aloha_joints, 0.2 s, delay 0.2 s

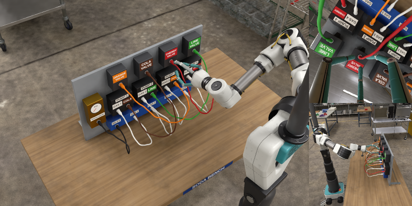R joints 84 52 -124 126 -16 -84 27, 643 -208 335, 96 -15 -25, 15 99 -1, 41, tips 0 -27 199, 24 14 200, -24 14 199. Torso joints 469. Base. Camera -272 755 1492, 51 -45 -73, -67 -74 -1
[1.460, 0.911, -2.160, 2.200, -0.271, -1.472, 0.464, 0.24, 0.000, -0.027, 0.199, 0.024, 0.014, 0.200, -0.024, 0.014, 0.199, 0.469, 0.000, 0.000, 0.000]

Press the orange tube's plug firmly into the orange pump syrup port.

[1.554, 0.790, -2.001, 2.392, 0.296, -1.831, 0.363, 0.23, 0.000, -0.027, 0.199, 0.023, 0.013, 0.199, -0.023, 0.014, 0.199, 0.469, 0.000, 0.000, 0.000]
